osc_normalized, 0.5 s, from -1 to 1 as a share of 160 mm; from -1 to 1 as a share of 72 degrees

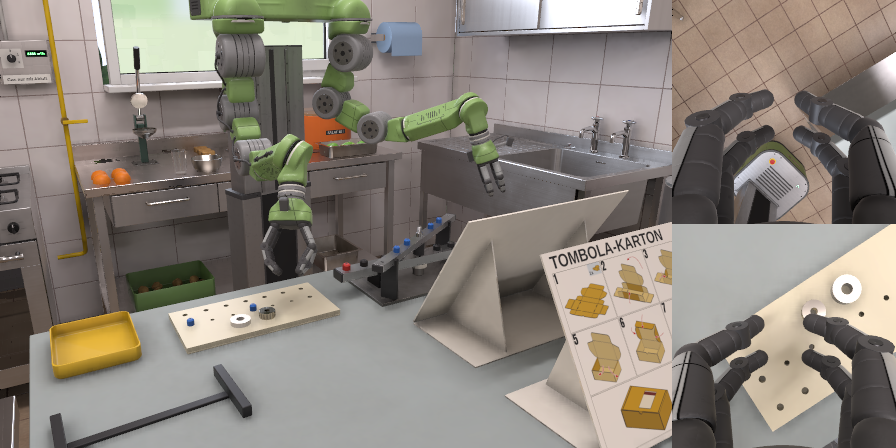R 531 -377 106, 36 -34 -87, -70 -72 0, 33, tips 18 -24 147, 18 25 146, -18 25 146, -18 -24 147. L 499 408 139, 25 24 -94, 71 -70 1, 17, tips 18 16 146, 18 -17 147, -18 -16 147, -18 17 147. Base. Camera 1433 -992 554, -73 61 -31, 64 77 -1

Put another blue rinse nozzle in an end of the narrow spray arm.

[-0.184, -0.421, -0.283, -0.004, -0.001, -0.008, 0.48, 0.000, 0.000, 0.000, 0.000, 0.000, 0.000, 0.000, 0.000, 0.000, 0.000, 0.000, 0.000, 0.001, -0.002, 0.000, 0.000, 0.000, 0.000, 0.73, 0.000, 0.000, 0.000, 0.000, 0.000, 0.000, 0.000, 0.000, 0.000, 0.000, 0.000, 0.000, 0.000, 0.000, 0.000]
